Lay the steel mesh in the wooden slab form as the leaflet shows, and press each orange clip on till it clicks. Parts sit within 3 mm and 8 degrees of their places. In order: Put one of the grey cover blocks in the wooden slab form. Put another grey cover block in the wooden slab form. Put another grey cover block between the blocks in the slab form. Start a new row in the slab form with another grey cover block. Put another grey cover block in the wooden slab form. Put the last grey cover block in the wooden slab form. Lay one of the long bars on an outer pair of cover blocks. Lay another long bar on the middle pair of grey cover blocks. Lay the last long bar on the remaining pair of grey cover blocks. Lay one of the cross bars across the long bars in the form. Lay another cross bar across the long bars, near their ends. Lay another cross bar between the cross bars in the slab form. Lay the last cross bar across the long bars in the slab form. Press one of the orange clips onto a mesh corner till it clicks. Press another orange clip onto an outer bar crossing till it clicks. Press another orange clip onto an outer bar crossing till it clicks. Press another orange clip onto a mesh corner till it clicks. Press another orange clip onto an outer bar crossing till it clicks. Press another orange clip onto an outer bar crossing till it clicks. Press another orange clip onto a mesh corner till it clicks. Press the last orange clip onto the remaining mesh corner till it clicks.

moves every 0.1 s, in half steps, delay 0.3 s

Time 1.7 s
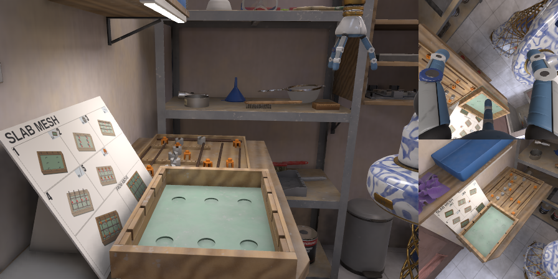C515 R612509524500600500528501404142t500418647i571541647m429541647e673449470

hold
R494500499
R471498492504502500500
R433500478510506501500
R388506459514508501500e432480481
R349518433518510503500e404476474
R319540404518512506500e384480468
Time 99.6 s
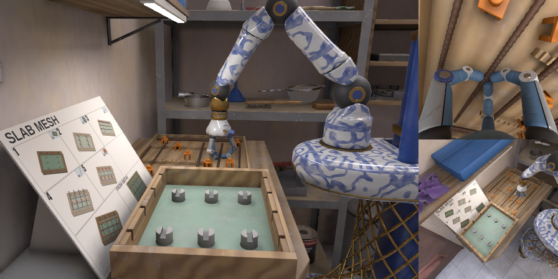C515 R510594539499600501400499508011t500482633i509506633m490506633e554467514

Rt500505497i495496495m505497495
Rt500513492i485491485m515491485
Rt500520486i478487475m522487475
Rt500520486i477487474m524487474
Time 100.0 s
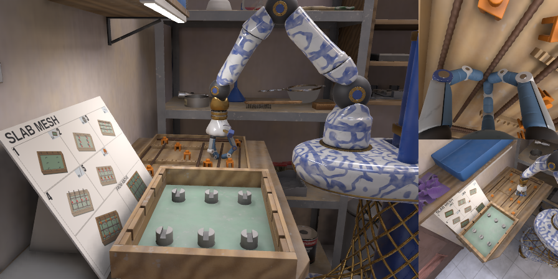C515 R510594539499600501400499508006t500482633i506504634m493504634e554467514

Rt500519487i478486476m522487476
Rm523486475
Ri477485475
Rt500519486i477485473m524486473
hold
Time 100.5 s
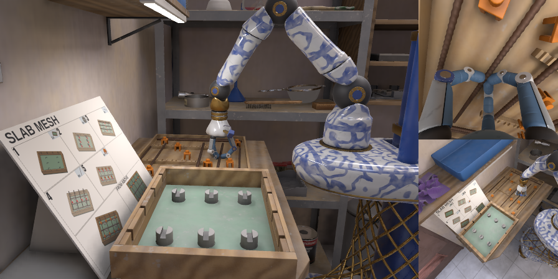C515 R510594539499600501400499508003t500485631i505504632m494504632e554467514

R499498498
R499484498
R498464497
R497438488
R492420472
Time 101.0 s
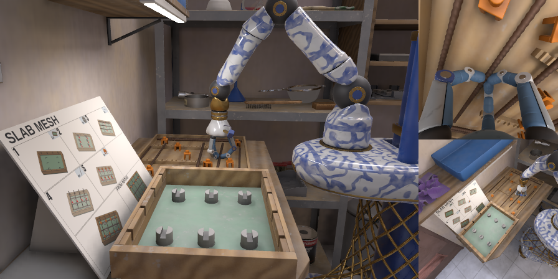C515 R510594538499600501400499508003t500485632i505504632m494504632e555467513

R488422449
R480434430
R473458406501498497500
R469476388
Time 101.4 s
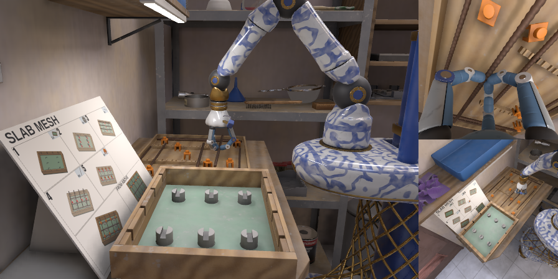C515 R509581534499600501400499508003t500486632i505504632m494504632e563460509

R468490379500498500500
R466496375
R466500375e486518443
R466500375500498500500
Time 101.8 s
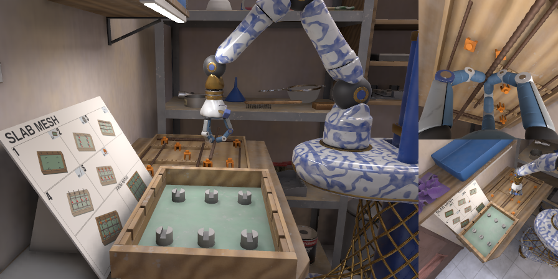C515 R503573514499600502400499508003t500486631i504505632m494504632e565459499

R466498375
R466498375498498501500
R467500377
R467500377
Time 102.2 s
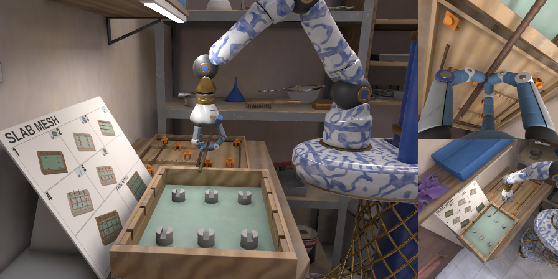C515 R496573488499600502400499507003t500486631i504505632m494504632e562463487

R466498375498498501500
R464498377
R464500377
R467502377
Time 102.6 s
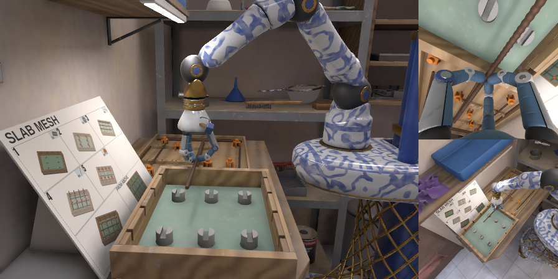C515 R489573462499600502400499506003t500486631i504505632m494504632e557471476

R470506387
R472512400
R478520429
R486522457
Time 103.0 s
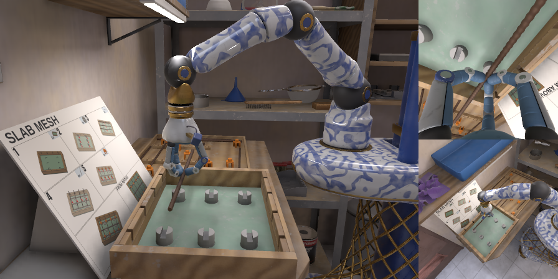C515 R482573437499600502400499505003t500486631i504505632m494504632e552485465

R493514481
hold
hold
hold
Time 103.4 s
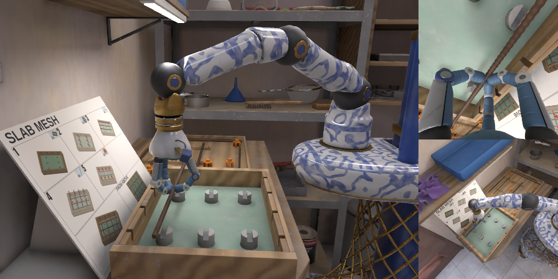C515 R478577423499600502400499505003t500486631i504505632m494504633e548497460

R499512503498498501500
R499528503497496502500
R499536503
R498534501
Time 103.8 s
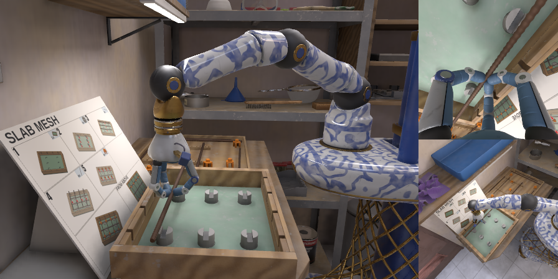C515 R478578423498600501400498505003t500486631i504505632m494504633e548497460

R500530500
R501522502
R501512502
hold
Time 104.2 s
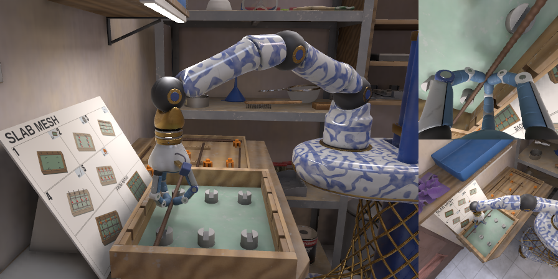C515 R477585423498600500400498503003t500486631i504505632m494504633e547499460

R500498500
hold
hold
hold
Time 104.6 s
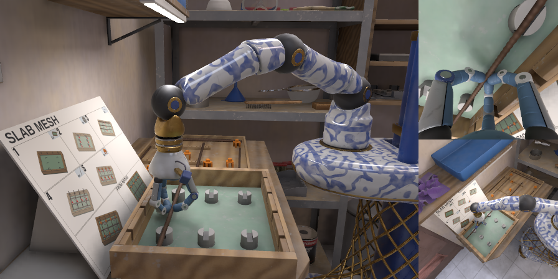C515 R477588423497600500400497503003t500486631i504505632m494504632e547500460

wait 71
R500502500i477485473m523485473
Rt500513491i484489482m517489482
Rt500503497i499497494m502498494
Rt500496501i511504500m490504500
Rt500495502i512505501m489505501
Rt500495502i511504502m490504502
Rm494503501
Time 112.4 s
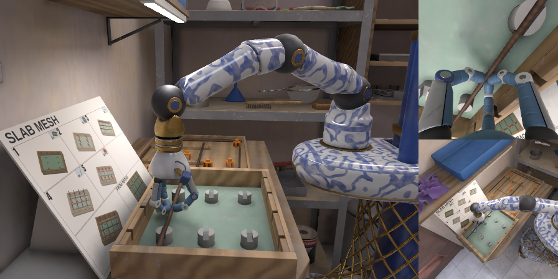C515 R477588423497600500400497503004t500485631i505505631m494505632e547500460

R501496502t500499500m498501500
R500480504
R501460509
R504442530
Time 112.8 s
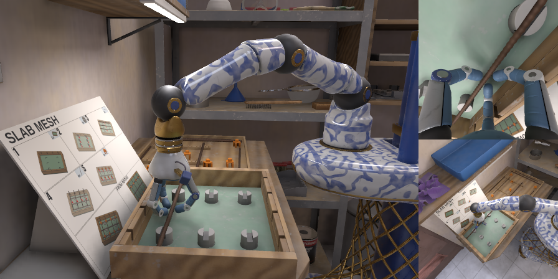C515 R477588423497600500400497503023t500480633i516510632m483509633e547500460

R508436556
R513446590500500504500e532412537
R516466614501500509500e538410543
R518484629502500511500
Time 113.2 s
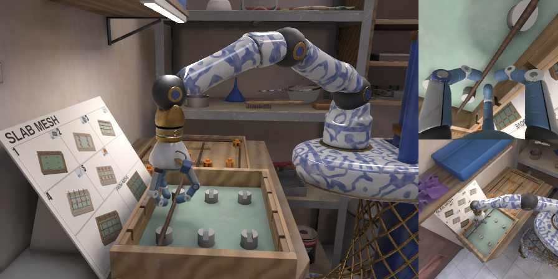C515 R478579427497600500400497503023t500480633i517510633m483510633e550490463

R518494637504500510500
R519498638505500511500
R518498637503502512500
R519500638503502512500
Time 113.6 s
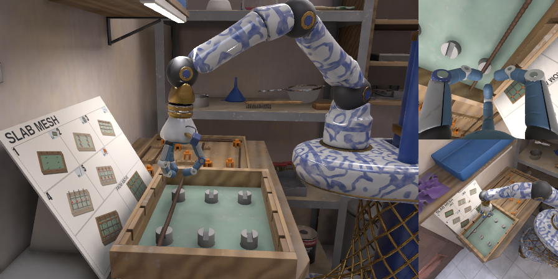C515 R481573451491600500400491503023t500480633i517510633m483510633e557473474

R519500638503502512500
R518500637503500512500
R519500638503500512500
R519500638502502511500
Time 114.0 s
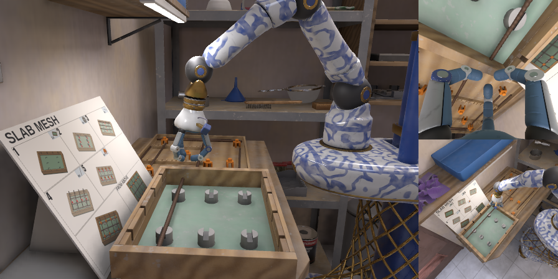C515 R485573480482598501402482504023t500480633i517510633m483510633e562463487

R518504637502502511500
R516514626501500509500
R516528610501500506500
R511536575
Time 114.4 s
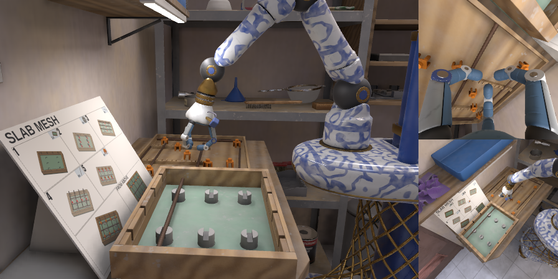C515 R489573509473596502404473504023t500480633i517510633m483510633e565458501

R505538542501502502500
R502526515
R502510503
hold
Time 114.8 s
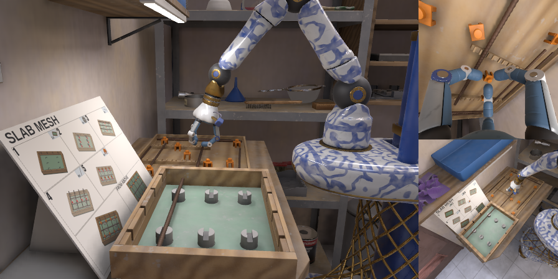C515 R491579528470595503405470504023t500480633i517510633m483510633e563460512

hold
R500512500
R500522500
R500530500
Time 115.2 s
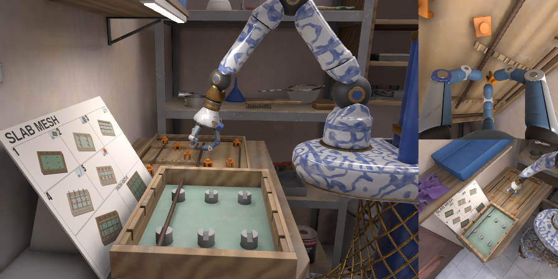C515 R492582529470595503405470504023t500480633i517510633m483510633e562461513

R500530500
R502528499
R502524499
R502516499
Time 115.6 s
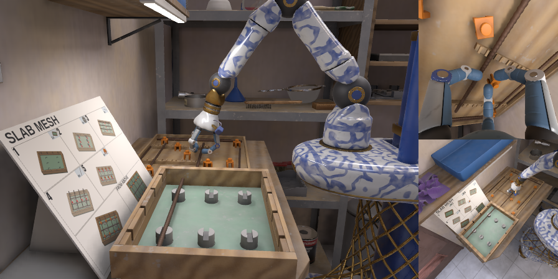C515 R492586530470595503405470504023t500480633i517510633m483510633e559463514

hold
hold
hold
Rt500506500i496497500m504498500
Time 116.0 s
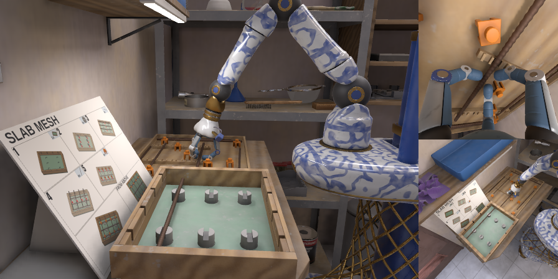C515 R492591529470595503405470504023t500480633i517510633m483510633e557465515

hold
Ri496498500m504498500
Rt500499500i495498500m504497500
Ri495497500m504497500
Rm504497500
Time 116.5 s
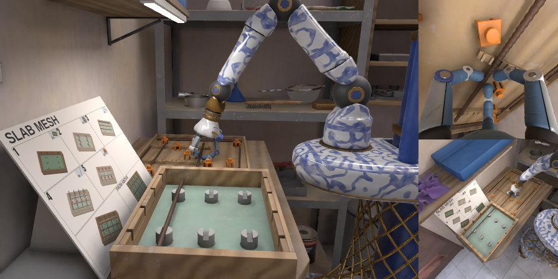C515 R492591529470595503405470504016t500485633i514508633m486508633e557465515

Ri496497500m505497500
Ri495497500m505497500
R501500502m505497500
Rt500502499i499499499m501499499
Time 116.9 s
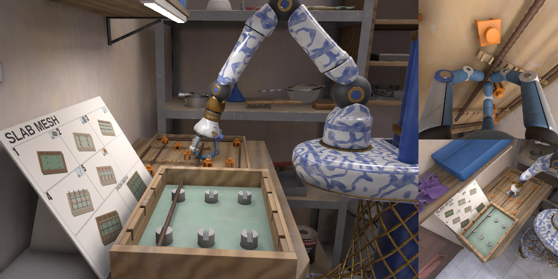C515 R492590529470595503405470504010t500483633i509506633m490506633e557465515

Rt500509495i490494491m510494491
Rt500517489i482488480m518489480
Rt500521484i476485472m524486472
Rm524486473
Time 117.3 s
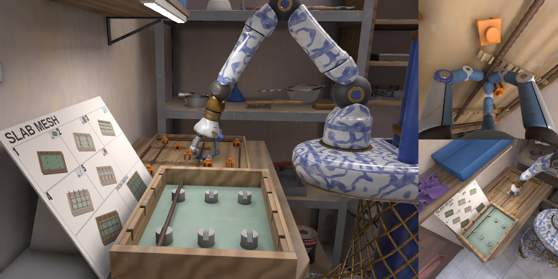C515 R492590529470595503405470504007t500482633i507505634m493505634e557465515

Ri477485474
Rt500519486m523485474
hold
hold
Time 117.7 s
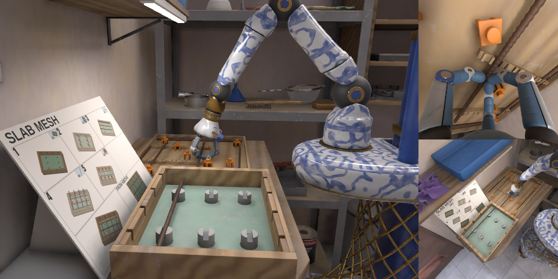C515 R492591529470595503405470504003t500486631i505505632m495505632e557465515

hold
R500482500
R499462498
R501436490
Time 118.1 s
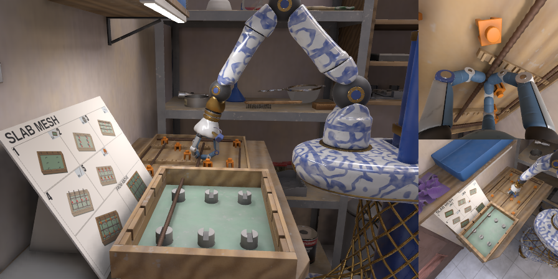C515 R492591529470595503405470504003t500486631i505505632m495505632e557465515

R503420477
R505430447501500497500
R505452420500500493500
R505478394501500490500
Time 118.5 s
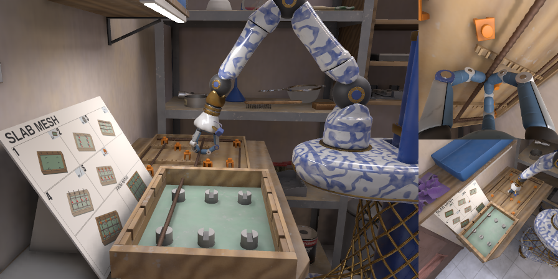C515 R492581528470595503405469504003t500486631i505505632m495505632e564459511

R507490378500500488500
R508498371497500488500
R508498371497500488500e499510433
R508500371499500487500
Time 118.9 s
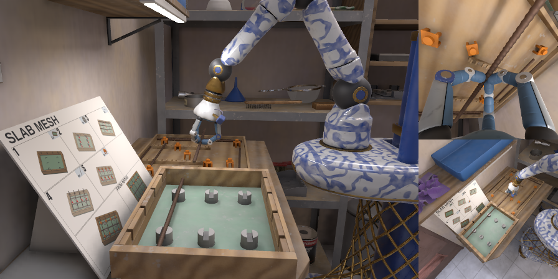C515 R493573511474596503404474504003t500486631i505505632m495505632e568457498

R509498370500500488500
R509500373498500489500
R509498373497498488500
R509498373497498488500
